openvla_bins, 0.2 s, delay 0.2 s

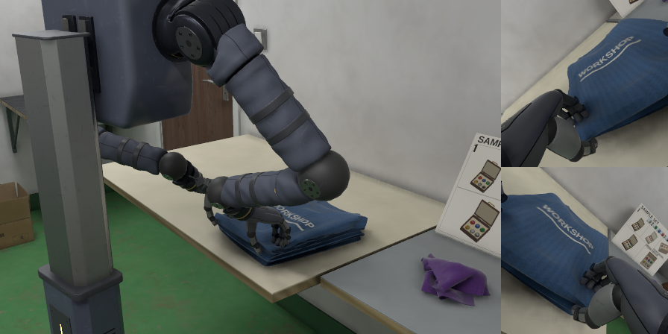R 42 193 1389, 15 90 40, 80 -35 49, 37, tips 15 21 124, 21 73 126, 4 73 125, -13 73 122, -28 76 110. L -78 140 1551, 15 90 41, -80 35 -49, 37, tips 15 -21 124, 21 -73 125, 4 -74 125, -13 -73 122, -28 -76 109. Base. Camera 1489, -2 -95 -32

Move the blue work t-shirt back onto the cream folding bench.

130 128 129 131 129 124 35 128 130 128 128 125 128 128 125 128 128 126 128 128 125 128 130 127 130 130 129 124 64 128 126 128 128 130 128 128 130 128 128 131 128 128 131 128 128 128 128
